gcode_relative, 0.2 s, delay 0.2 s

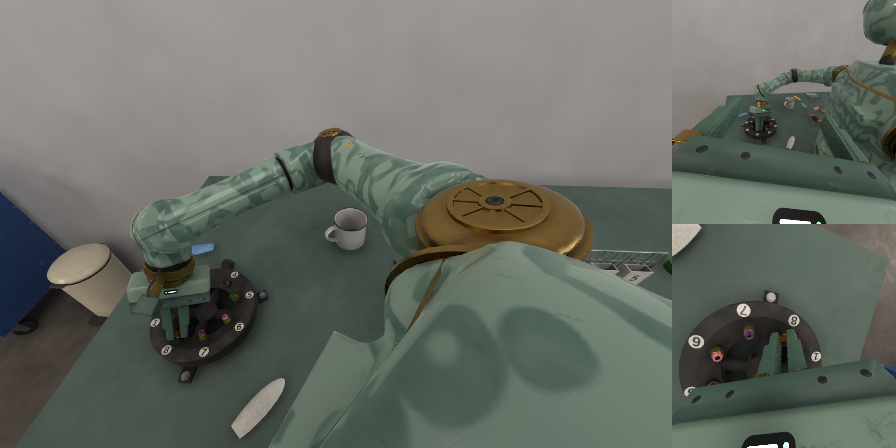R 456 -112 63, -2 38 -93, 61 74 29, 10. L 313 240 408, 10 -99 -7, -99 -10 -12, 110. Base. Head -61 44. Camera 104 -72 529, 35 -63 -69, -87 -48 0

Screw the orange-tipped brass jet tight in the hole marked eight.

T1 G91 G1 X0.5 Y0.4 Z0.1 A-1.7 B7.8 C-20.3 S22.0
